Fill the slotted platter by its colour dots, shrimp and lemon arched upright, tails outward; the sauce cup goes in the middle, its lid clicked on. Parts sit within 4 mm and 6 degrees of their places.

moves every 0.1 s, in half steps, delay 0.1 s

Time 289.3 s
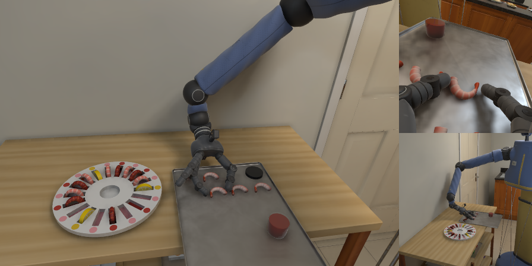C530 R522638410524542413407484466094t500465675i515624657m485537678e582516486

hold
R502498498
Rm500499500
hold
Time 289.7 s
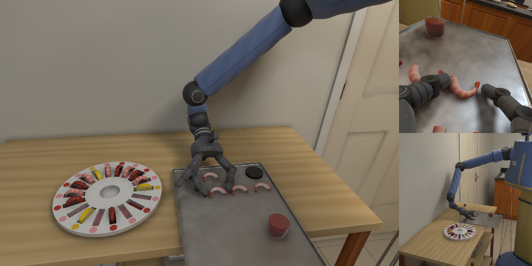C530 R522638410524542413407484466094t500465675i515624657m485537678e582516486

Rt500505501m500501500
Rt500504501m500494500
Rt500504501
Rt500506500m500494499
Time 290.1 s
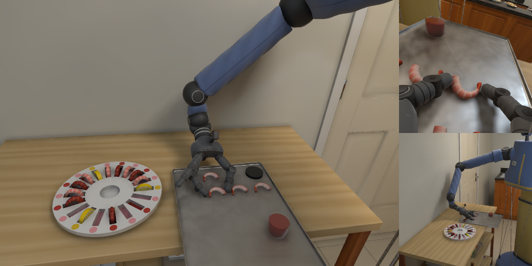C530 R522638410524542413407484466090t500468676i515624657m485536678e582516486

Rt500506500m500493499
Rt500507499
Rt500509498
hold
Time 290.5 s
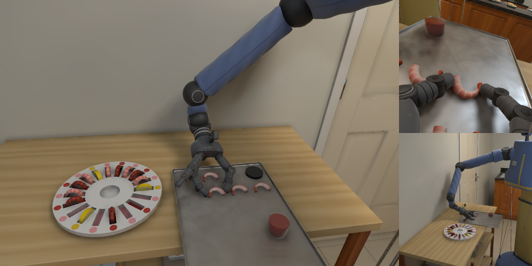C530 R522638410524542413407484466085t500472676i515624657m485535679e582516486

Rt500509498
hold
Rt500508498
Rt500508498
Rt500508498
Rt500508498
R500496496
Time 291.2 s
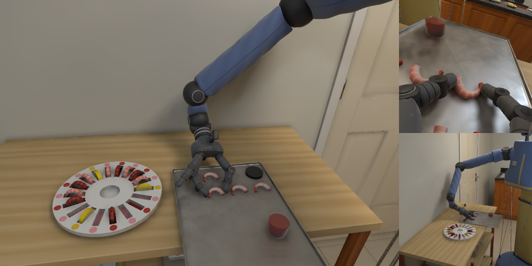C530 R522638410524542413407484466083t500475676i515624657m485537679e582516486

R500490496
R494474494504498502500
R482458492508496504500
R458446483518492506500
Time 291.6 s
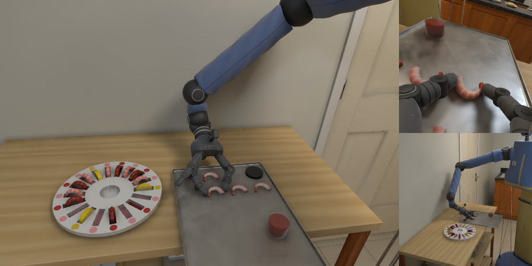C530 R521635410525544414408484465082t500476676i515624657m485537679e583513487

R434442475528488510500e446440491
R412450467538482514500
R400462463544480517500
R394472461546480521500
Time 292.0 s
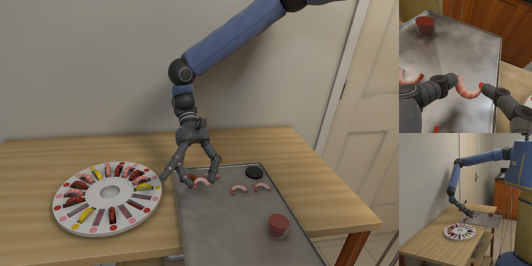C530 R508626406528560425412485455082t500476676i515624657m485537679e574503485

R396480463544478523500
R396486463544478525500e393444435
R396490461544478527500e397448429
R396490461544478531500e403452425
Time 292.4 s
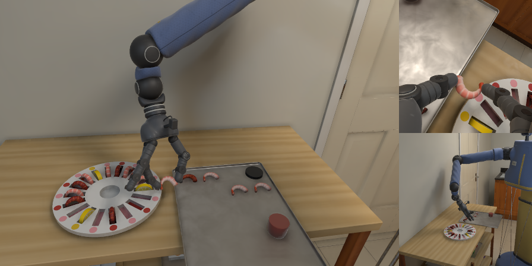C530 R482622399525587457424490436082t500476676i515624657m485538679e546489470

R396492461542480533500e409458421
R394492461542480533500
R398498461540480533500
R398504461538478536500
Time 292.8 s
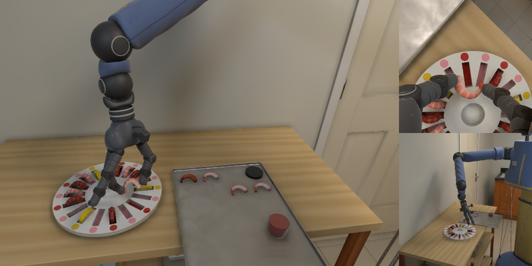C530 R462622393511598485435496424082t500476676i515624657m485538679e531482457

R402514465536478536500e435494415
R414524469532482534500e443504419
R424528471526484530500
R450526479518488522500
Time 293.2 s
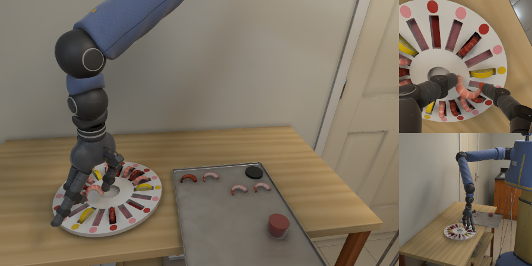C530 R440624386487599510448502415082t500476676i515624657m485538679e517479439

R474518488510494514500
R490508496504498506500
R500502498
hold
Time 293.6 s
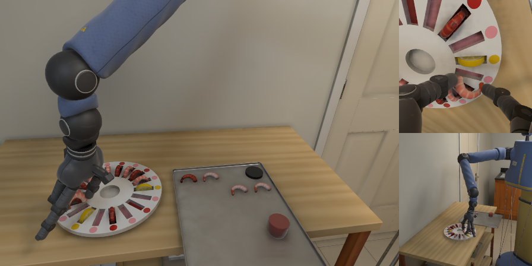C530 R431628384476595518453505412082t500476676i515624657m485538679e512482432

hold
R498508498502498502500
R496516500502496502500
R496522500502494500500
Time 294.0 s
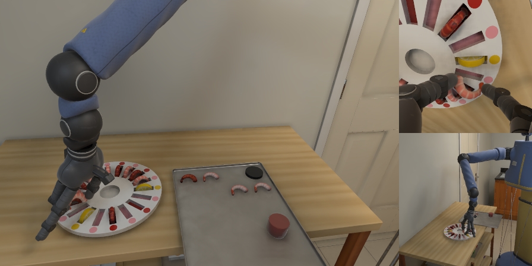C530 R431629384475595518453505412082t500476676i515624657m485538679e512482432

R494522502502496500500
R494516502502498502500
R498506500
hold
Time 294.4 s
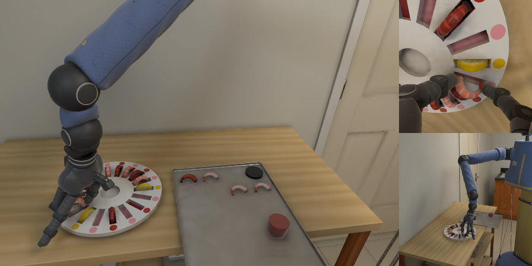C530 R430634385475595519456506410082t500476676i515624657m485538679e512486431

hold
hold
hold
Rt500496499m500506500
Rt500497499
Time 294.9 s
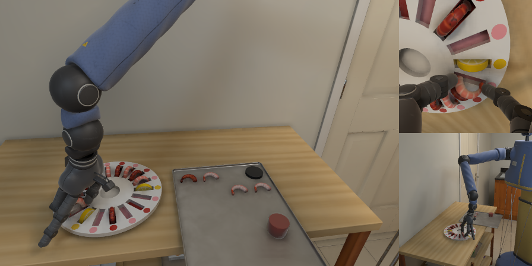C530 R430634385474595519456506410082t500476676i515624657m485538679e512486431

Rt500497499m500506500
Rt500494500m500503500
Rt500493501m500500499
Rt500493501
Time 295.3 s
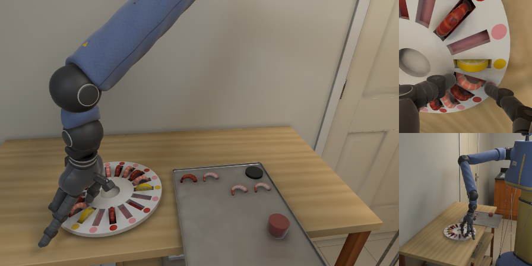C530 R430634385474595519456506410091t500471675i515624657m485544679e512486431

Rt500494500
hold
Rt500499500
hold
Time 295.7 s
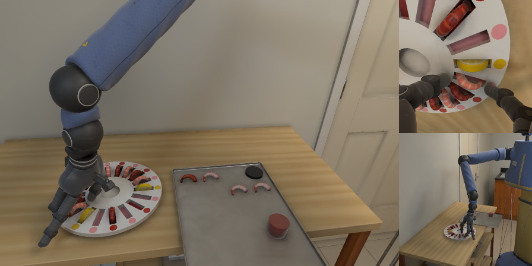C530 R430634385474595519456506410097t500464676i515624657m485543678e512486431

Rt500501500
hold
R500496498
R504484498500500498500e498490498
R514470500498502496500e504480508
R534458506492506490500e516474530
R558452517486510482500e531474550
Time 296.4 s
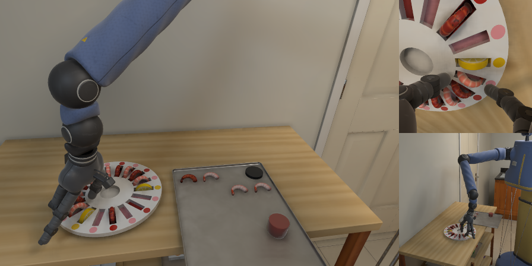C530 R432630385476596518455505411096t500465676i515624657m485543678e513481434

R584458525478514474500e543482567
R598466529474516470500e551490575
R608482531470518468500e561506581
R608486529468518468500
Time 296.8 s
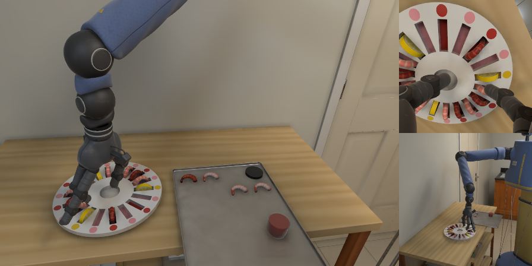C530 R451623390495600503447500416096t500465676i515624657m485543678e525478450

R610492531468518468500
R612498531466520468500
R612500531464518470500e581534573
R612500533464518470500e585534569
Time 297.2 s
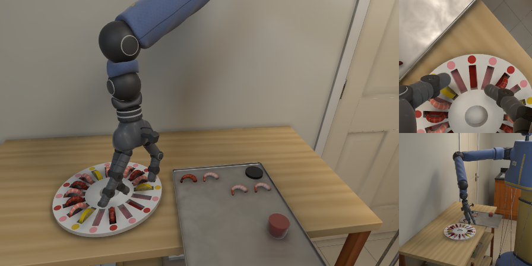C530 R472622396513597482436495423096t500465676i515624657m485543678e538482464

R612500531464518472500e591540567
R616502531462518474500e595544565
R616502533460518473500e599544557
R614504533460520475500e599544551
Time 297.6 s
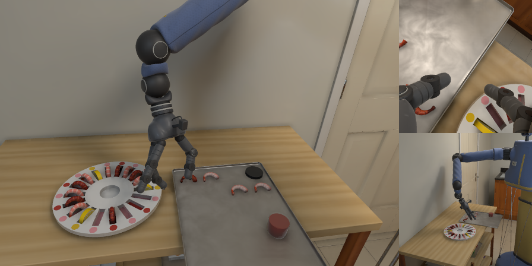C530 R496622402527585455425489435096t500465676i515624657m485543678e558489479

R612510531460520477500
R612516531462518480500
R610526529462516482500
R602532525462516484500
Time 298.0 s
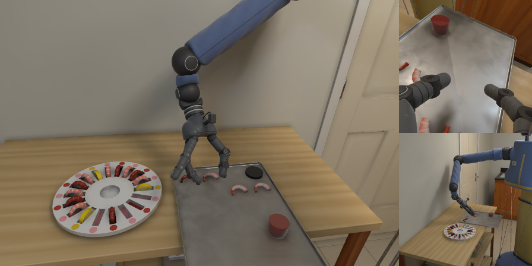C530 R523624409531561427414485451096t500465676i515624657m485543678e585501491

R580536521470514486500
R556536513480508490500
R530530504490504496500
R512520498e488512494
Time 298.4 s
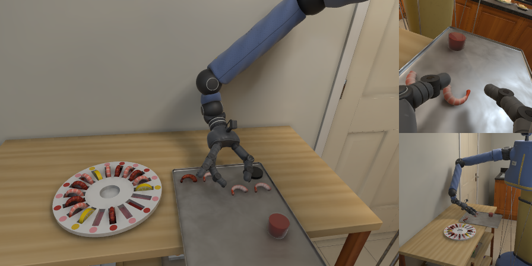C530 R537630413528544415409484462096t500465676i515624657m485543678e593508492

R502506496
hold
R502498498
hold
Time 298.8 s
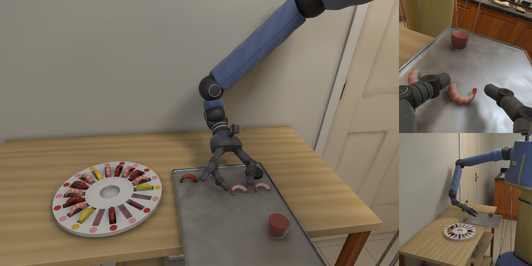C530 R539633413528542414409484463096t500465676i515624657m485543678e593510491

Rm500494500
hold
hold
hold
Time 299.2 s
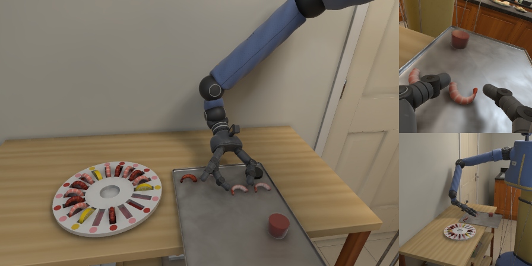C530 R539633413528543414409484463094t500465676i515624657m485539678e593509491

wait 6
R500500498
R500504498500500498500
R502508498
R502510498500502500500
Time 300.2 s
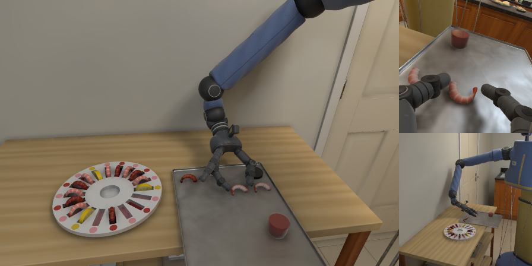C530 R539634413528542414409484462093t500465676i515624657m485537678e592510491

R502510498
R502510498
R502508498
R502506498
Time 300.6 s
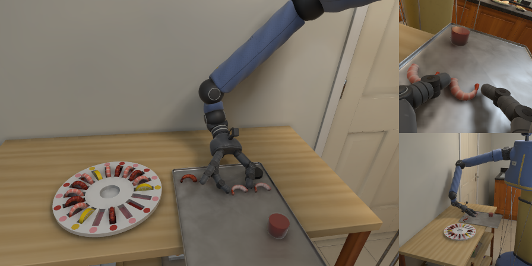C530 R539637413527542414408484463093t500465676i515624657m485537678e592512491

hold
hold
Rt500502500m500501500
Rt500506501m500494500
Rt500506500
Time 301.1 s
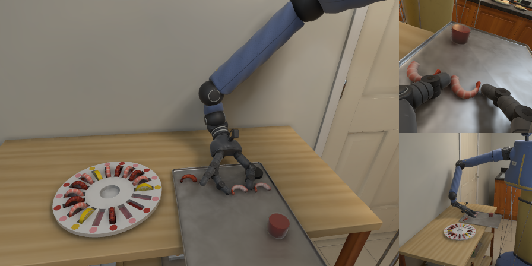C530 R539638413527542414408484463093t500465676i515624657m485537678e592512490

Rt500506500
Rt500508499m500493499
Rt500509498
Rt500509498
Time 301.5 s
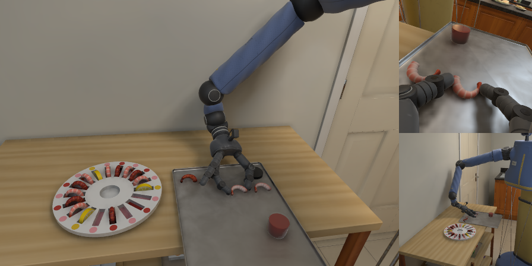C530 R539638413527542414408484463086t500471677i515624657m485535679e592512490

Rt500509498
hold
R500500496t500509498
hold
hold
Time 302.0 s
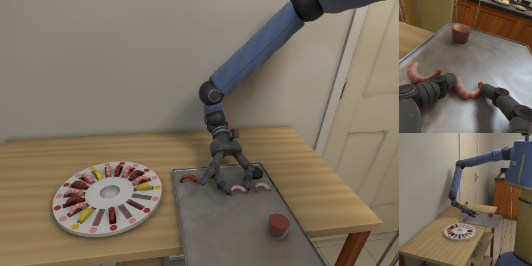C530 R539638413527542413408484463083t500475676i515624657m485536679e592512490

R500496496t500508498m500494499
R500488496t500508498
R492472494504496500500t500508498
R478456490510492504500
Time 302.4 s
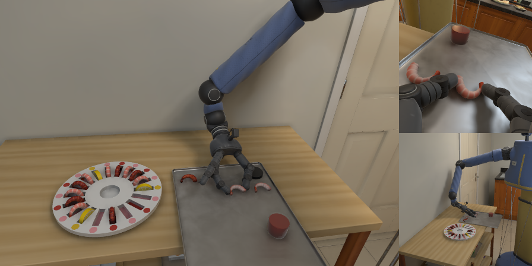C530 R538635413528543414409484462082t500477676i515624657m485538679e592511491

R450444477520482508500
R426442467530472514500t500505498m500493499e404432479
R405452459536462520500
R397464457540458525500
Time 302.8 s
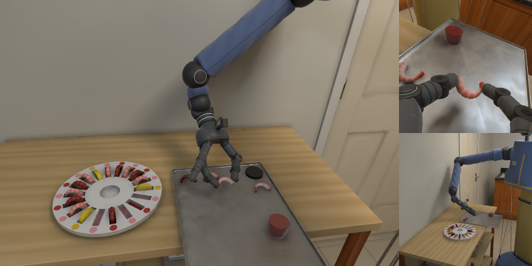C530 R524625408537562431419485443082t500478676i515624657m485539680e575498487

R393474453540456529500
R395482455538456530500
R397488455536456534500e381442420
R399490455534458538500e397444423
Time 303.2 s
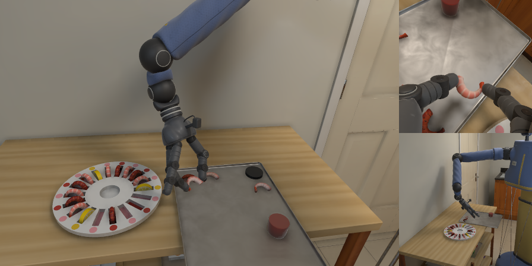C530 R503622401539583460442488420082t500478676i515624657m485539680e554488476

R397490455529458542500e413448427
R397492455525456544500e425456433
R399494455521456546500e441466439
R399498457519458548500e455478449
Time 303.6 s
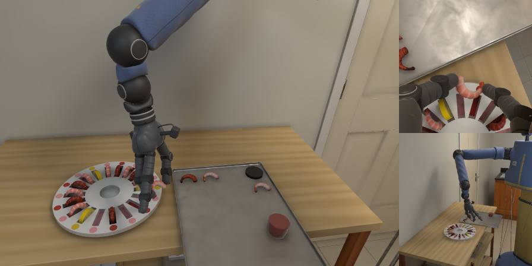C530 R477621392516598491478495403082t500478676i515624657m485539680e531474457

R399504459515458550500e466488464
R405516459509458548500e484524484
R410522463505462546500
R426532471503468540500
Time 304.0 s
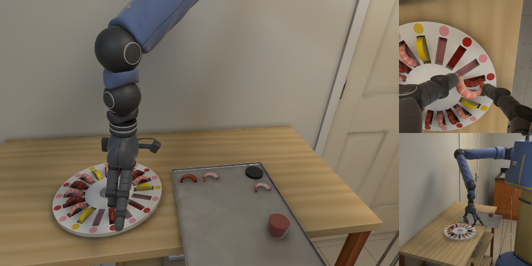C530 R457623385488599500506500400082t500478676i515624657m485539680e526473451

R448522481502478530500e510546510
R474516488500488516500e514540514
R492510494500494508500e510524510
hold
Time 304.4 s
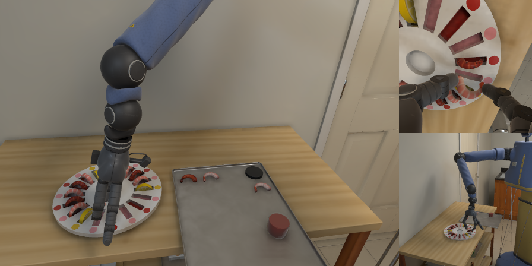C530 R447628382472596498520504402082t500478676i515624657m485539680e526481452

hold
hold
R498506498500500502500
R496514498500498502500
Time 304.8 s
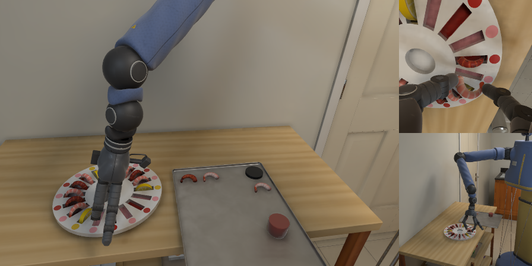C530 R446629382470595498521505402082t500478676i515624657m485539680e527482452

R496520500
R494520500502498502500
R496514498
R498506496
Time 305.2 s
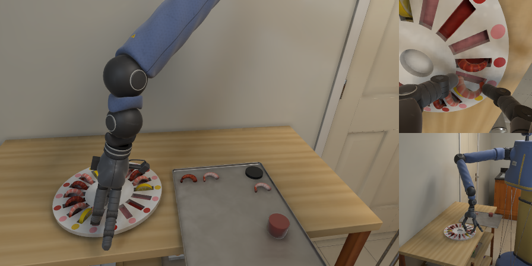C530 R445634382469595498522506403082t500478676i515624657m485539680e526485451

hold
hold
hold
Rt500496499m500504500
Rt500497499m500506500
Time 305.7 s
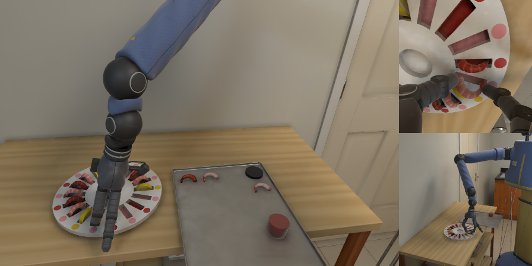C530 R445634382469595498522506403083t500477676i515624657m485539680e526486451

Rt500497499m500506500
Rt500494501m500502500
Rt500493501m500499499
Rt500493501
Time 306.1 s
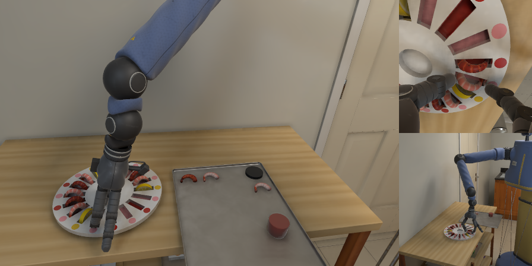C530 R445634382469595498522506403091t500470676i515624657m485543679e526486451

Rt500494500
Rt500495500
Rt500497500
Rt500499500
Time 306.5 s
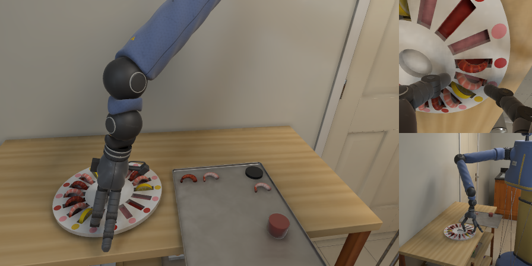C530 R445634382469595498522506403096t500465676i515624657m485542679e526486451

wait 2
R506484498500502498500t500501499
R514470502500506494500e502478504
R536458508500514486500e504468506
R562454517498522476500e508466512
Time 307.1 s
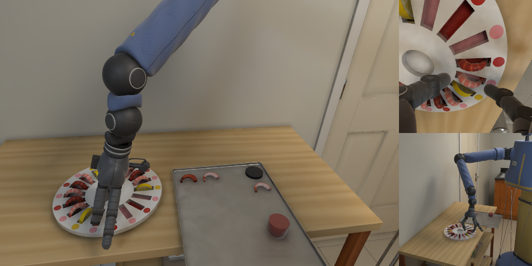C530 R446631382471596499520505402096t500465675i515624657m485542679e526483451

R586458525496532466500e516474518
R602468529495538460500e518486520
R608478533493540458500e526496528
R612490533489540456500e536512536
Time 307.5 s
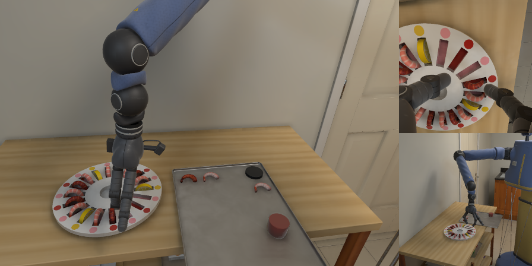C530 R467622389496600499495499400096t500465675i515624657m485542679e532477458

R610496533485540458500e545524547
R612498535483542458500e557530553
R614500537479542460500e571534561
R614500537476540462500
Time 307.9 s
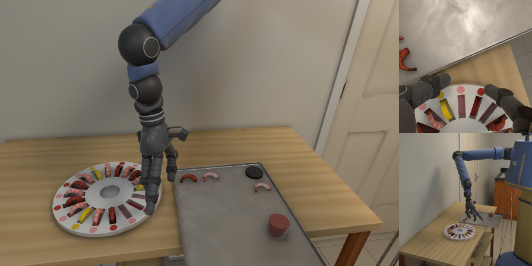C530 R488622395520597487468494406096t500465675i515624657m485542679e541480467

R616502537472540464500
R614500537470540466500
R616502539468542468500
R616504537466542472500e637544564
